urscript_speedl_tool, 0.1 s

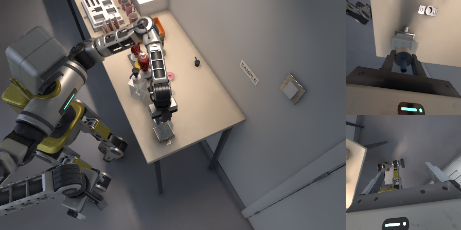R -248 823 174, 0 100 0, -33 0 -94, 110. L -31 978 538, 0 100 -1, 93 0 36, 42. Base. Camera 1120, 1 87 50, 100 -1 0

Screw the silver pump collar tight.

speedl(in_tool([0.000, 0.000, 0.000, 0.00, 0.00, 0.00]), a=5) # right
rq_move(0) # right
speedl(in_tool([0.001, 0.008, 0.000, 0.00, -0.03, 1.89]), a=5) # left
rq_move(171) # left
set_base([0.000, 0.000, 0.00])
